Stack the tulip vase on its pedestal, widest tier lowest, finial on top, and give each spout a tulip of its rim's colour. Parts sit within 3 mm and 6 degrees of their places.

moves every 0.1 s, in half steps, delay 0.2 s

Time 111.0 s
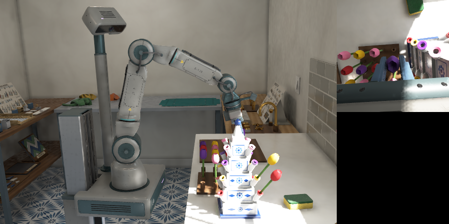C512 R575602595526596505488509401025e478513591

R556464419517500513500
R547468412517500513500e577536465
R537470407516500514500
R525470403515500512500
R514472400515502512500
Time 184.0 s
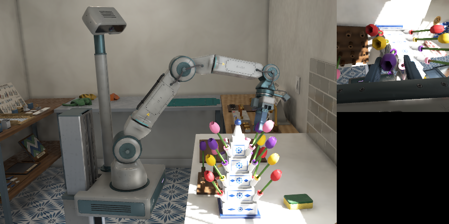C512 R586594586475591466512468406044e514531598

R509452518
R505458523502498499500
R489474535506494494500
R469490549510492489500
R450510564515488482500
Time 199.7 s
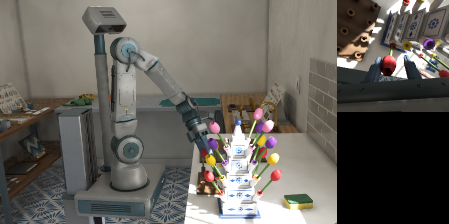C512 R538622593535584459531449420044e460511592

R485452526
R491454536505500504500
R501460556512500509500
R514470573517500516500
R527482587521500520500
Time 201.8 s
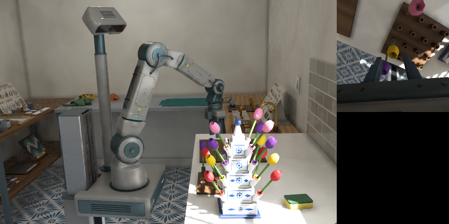C512 R552616645499600500540500408044e486517605

R499564498499502498497
R498554501
R500538500500500500497
R499520498
R499506498502500499497
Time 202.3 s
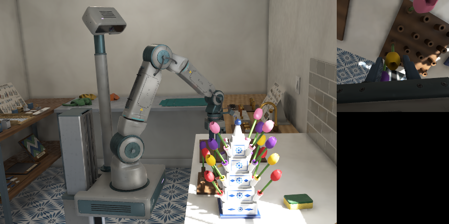C512 R551630645500600500539500408041e491519609

hold
R500498500500500500497
hold
R500500500500500500497
R500500500
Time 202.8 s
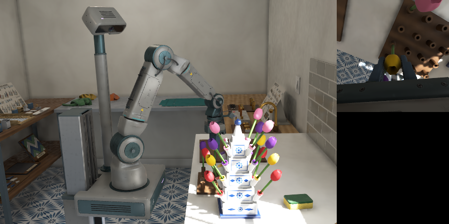C512 R551633645500600500540500408032e492520609

R500500500500500500497
hold
R500496500500500500497
R500476500
R500454500500500500497
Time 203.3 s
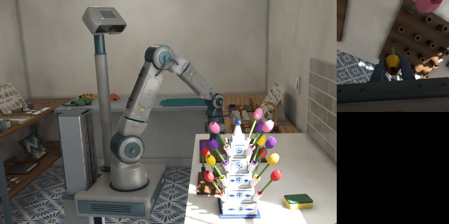C512 R551633645500600500540500408028e492520610

R501434497499500498500
R498422492496500498500
R492420475490500492497
R485426453484500486500
R476436430478500483500
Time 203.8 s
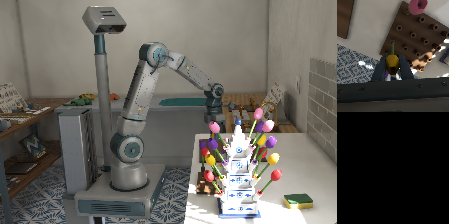C512 R551617644502600498540497408025e482516605

R471446415473500479500
R468454405472500477500
R466460399472500477500
R463466398472500477500
R463472401473500479500
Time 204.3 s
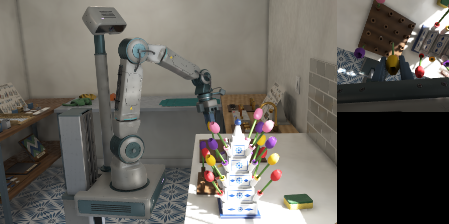C512 R545603626518596479537474411024e465511596

R465478409479500485500
R471484422484500489500
R484498447
R496510470
R502510487
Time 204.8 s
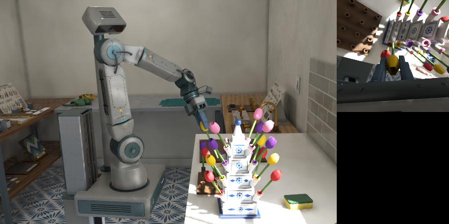C512 R536596600534585461531450419024e445512585

hold
hold
hold
R504512495
R508522490
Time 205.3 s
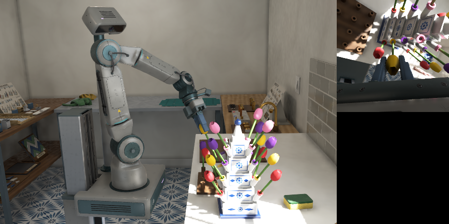C512 R535597596534585460531449420024e443512584

R512530485
R513534483
R513534483
R512530485
R510522489
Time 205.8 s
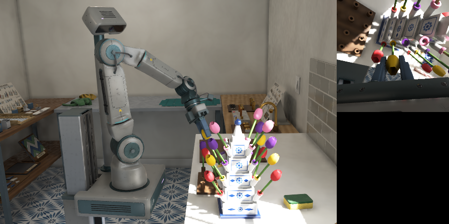C512 R537603594534585459531449420024e447511586

R505514492
R502506496
hold
hold
R500502500500500500520
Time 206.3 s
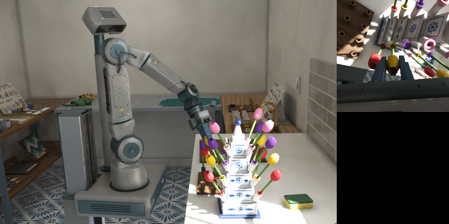C512 R540608591534585460531449420024e451511588

hold
hold
hold
R498490504
R491472512
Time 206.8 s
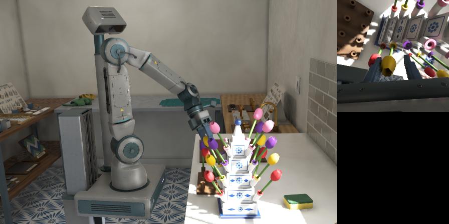C512 R540609591534585460531449420044e451511588

R488458522
R485456526
R488462533504500502500
R489476551510500508500
R494492574515500512500
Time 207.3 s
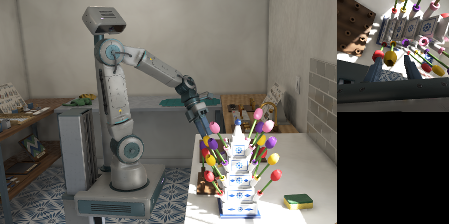C512 R537600596534585460531449419044e446511586

R498506593519500516500
R502518602524500520500
R503526604525500522500
R506532602525500522500
R508536601528500523500
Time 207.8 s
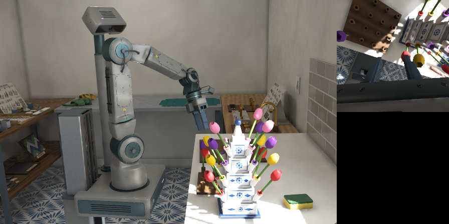C512 R536600619521594475537468412044e453511589

R508542594527500521500
R507550585523500519500
R504550563517500513500
R503544536511502507500
R500530512507500503500
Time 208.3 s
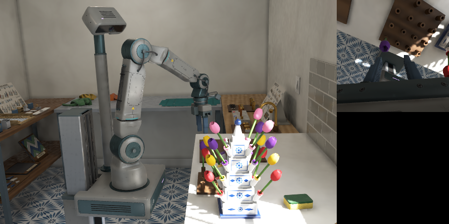C512 R537611644503600496540496408044e471512600

R498514501
hold
hold
hold
R502516499
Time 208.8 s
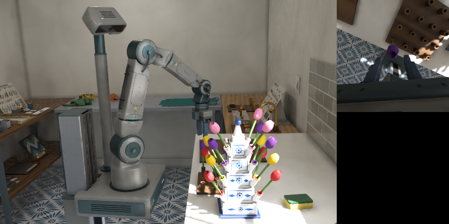C512 R537617647500600500540500408044e476514603

R503536501
R501556502
R500564500500500500497
R500554500e525510525
R500538500500502500497
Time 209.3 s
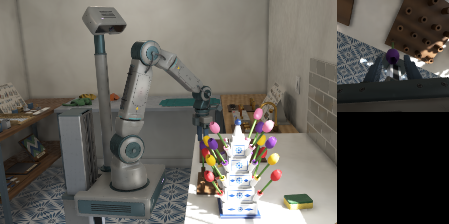C512 R537626647500600500540500408044e479515605

R498520501
R499506498500500500497
hold
R500498500500500500497
hold
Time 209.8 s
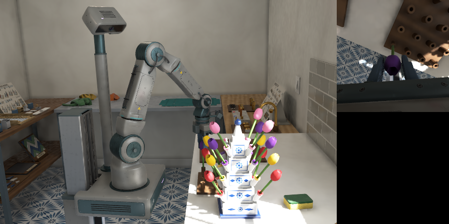C512 R537633647500600500540500408035e483517609

R500500500500500500497
hold
R499500498500500500497
hold
R500496500500500500497
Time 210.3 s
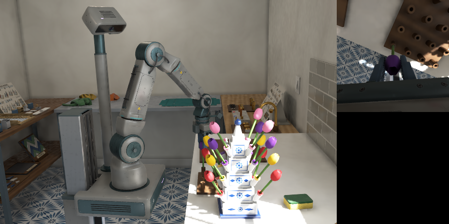C512 R537632647500600500539500408029e483517609

R500476500
R502450499500500500497
R501424497496500498500
R501408490492500495500
R501404467487500489497
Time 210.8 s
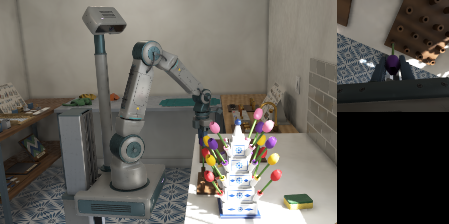C512 R538625647500600500539500408026e480515607

R502408442480500482500
R504416422475500478500
R506424410472500477500
R508432401469500477500
R507436397469500477497
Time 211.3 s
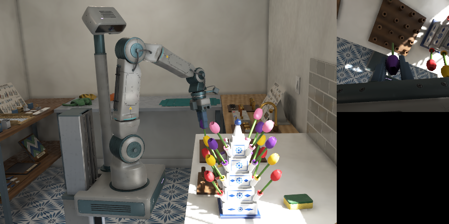C512 R538601633515597483538479410025e465511597

R502442396473500479500
R497446396477500481500
R490456403483500487500
R487468417491500494500
R492488441496500498500
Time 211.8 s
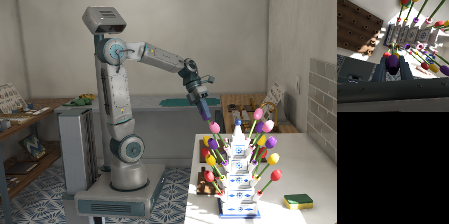C512 R539584605533586461531451418024e448511586

R499506468
R502510487
hold
hold
hold
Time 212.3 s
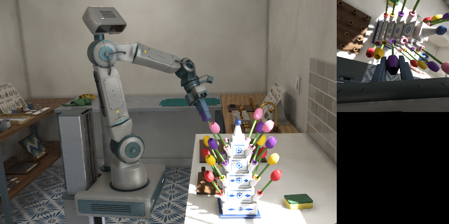C512 R537583594534585459530449419024e441512581

R504510495
R508520490
R512528485
R514532484
R513534483
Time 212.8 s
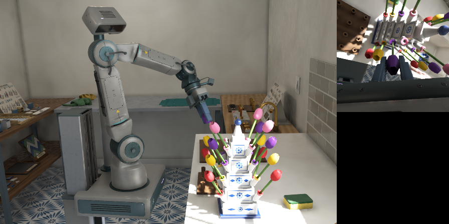C512 R538586593534585459530449420024e441512582

R511530484
R509522488
R507516493
hold
R502502499
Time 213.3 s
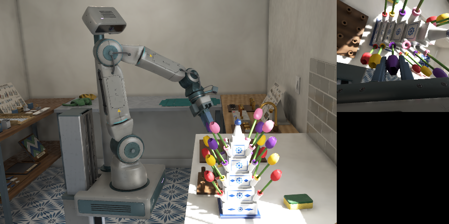C512 R541594589534585459530449419024e445511584

hold
hold
R499500498500500500520
hold
hold
hold
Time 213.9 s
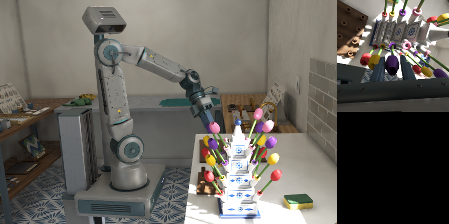C512 R542594589534585459530449419044e446511584

R497490507
R492470517
R487456524
R487458524
R501472528
